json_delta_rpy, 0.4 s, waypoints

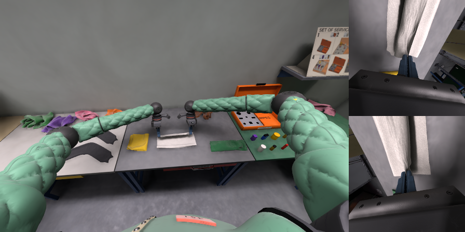R 686 -181 859, -43 -1 -90, 90 3 -43, 2. L 681 62 863, -43 -1 -90, -90 -3 43, 2. Base. Head -5 44. Camera 148 -8 1581, 71 -6 -70, -9 -100 0

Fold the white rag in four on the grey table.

{"right": {"position": {"x": -21.3, "y": 0.3, "z": 24.7}, "rotation": {"roll": 0.3, "pitch": -7.8, "yaw": -0.1}, "grip": 0.00}, "left": {"position": {"x": -22.7, "y": 0.4, "z": 27.9}, "rotation": {"roll": 0.3, "pitch": -7.8, "yaw": 0.0}, "grip": 0.00}}
